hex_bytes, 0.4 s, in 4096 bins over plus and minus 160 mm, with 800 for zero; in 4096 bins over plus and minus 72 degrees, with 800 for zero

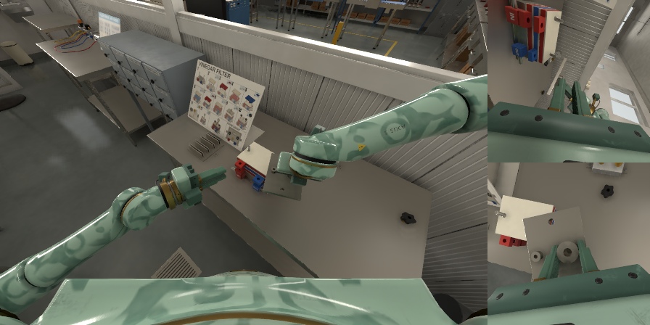R 152 407 277, 12 89 43, 97 -1 -25, 32. L -64 380 256, 81 18 56, 9 -98 18, 13. Base. Head 0 52. Camera 592, 0 79 61, 100 0 0

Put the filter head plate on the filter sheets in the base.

96F6798819018035F5CD5800800800800800800E09800800800800800
